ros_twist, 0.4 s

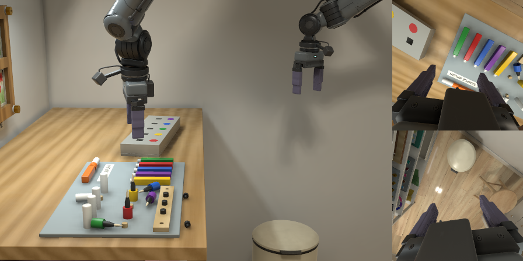R 81 -250 139, 0 0 -100, -17 -99 0, 94. L 193 417 118, 9 -8 -99, -80 59 -12, 94. Base. Camera -761 1309 437, 63 -74 -25, -76 -65 0

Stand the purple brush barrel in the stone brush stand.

right_twist: {linear: {x: 0.000, y: 0.000, z: 0.000}, angular: {x: 0.00, y: 0.00, z: 0.00}}
right_gripper: {position: 0.094}
left_twist: {linear: {x: -0.156, y: 0.091, z: 0.021}, angular: {x: -0.20, y: 0.50, z: -0.50}}
left_gripper: {position: 0.094}
cmd_vel: {linear: {x: 0.000, y: 0.000}, angular: {z: 0.000}}
